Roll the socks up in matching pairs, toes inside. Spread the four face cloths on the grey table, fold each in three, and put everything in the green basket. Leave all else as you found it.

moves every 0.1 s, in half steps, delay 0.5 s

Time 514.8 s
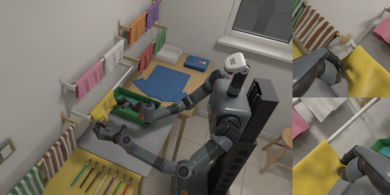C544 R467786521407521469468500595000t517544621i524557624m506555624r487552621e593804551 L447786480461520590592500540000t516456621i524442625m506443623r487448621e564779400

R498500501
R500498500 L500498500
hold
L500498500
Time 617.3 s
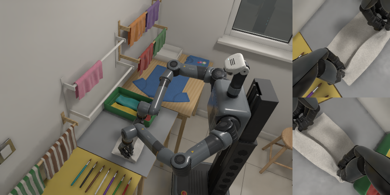C544 R510828501552584485419554522000t517541622i524554625m506557624r487550621e559745572 L492829459546584472571446455000t517454621i524443624m506445624r487449621e553757401

R497506502499500498500
hold
L502498499500500500500
hold
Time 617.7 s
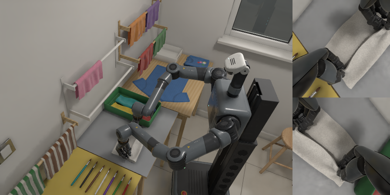C544 R507833502559579483424562521000t517541622i524554625m506557624r487550621e558748568 L490834460552579467566438457000t517454621i524443624m506445624r487449621e549758410

hold
R508500498 L497500502
R513498495 L492500502
R513500495 L492500502
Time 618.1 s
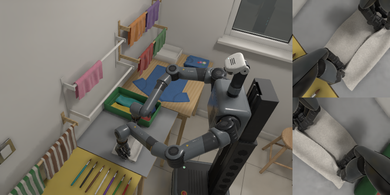C544 R507833502559579483424562521000t517541622i524554625m506557624r487550621e558749568 L490834460552578467566438458000t517454621i524443624m506445624r487449621e548759411

R511500496 L493500504
R508500498 L495500503
R504500500 L495498503
R503500501501500502500t503521491i499487494m500492497r500502500 L494498501501500502500t503484493i499514495m500506498r500498500
